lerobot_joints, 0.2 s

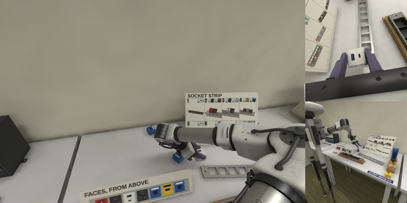R joints 75 111 -112 121 -116 99 140, 618 -315 122, -4 -77 -63, -100 6 0, 43. Torso joints 683. Base. Camera 258 -19 647, 83 -18 -53, -21 -98 0
{"j1.pos": 74.8, "j2.pos": 111.2, "j3.pos": -111.7, "j4.pos": 120.9, "j5.pos": -116.3, "j6.pos": 99.1, "j7.pos": 139.6, "grip.pos": 39, "t1.pos": 683.1, "forward.pos": 0.0, "left.pos": 0.0, "turn_left.pos": 0.0}

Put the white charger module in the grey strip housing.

{"j1.pos": 82.3, "j2.pos": 112.9, "j3.pos": -111.8, "j4.pos": 126.8, "j5.pos": -119.4, "j6.pos": 96.4, "j7.pos": 138.7, "grip.pos": 30, "t1.pos": 683.1, "forward.pos": -0.2, "left.pos": 0.1, "turn_left.pos": 0.0}
